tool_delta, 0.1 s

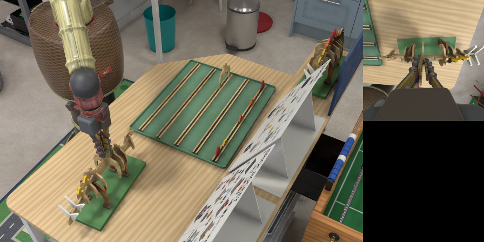R -281 983 858, 0 100 1, -43 1 -90, 5. Base. Camera 1171, -2 71 71, 100 3 0

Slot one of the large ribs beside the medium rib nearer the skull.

R500500508500500500495 B500500500
